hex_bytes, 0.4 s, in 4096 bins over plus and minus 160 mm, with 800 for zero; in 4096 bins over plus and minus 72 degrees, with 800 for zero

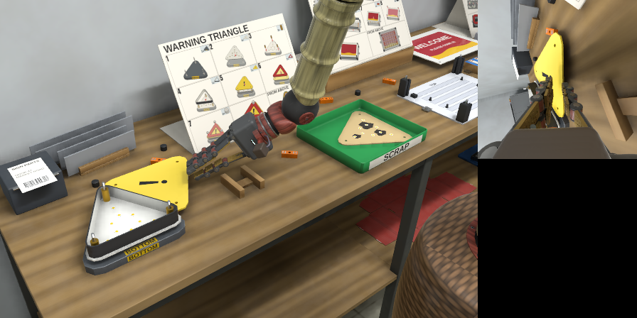R -102 651 940, -84 54 -8, 54 84 5, 18. Base. Camera 709, -1 55 83, 100 1 0

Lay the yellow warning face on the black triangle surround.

8107F980C800800800DD1800800800
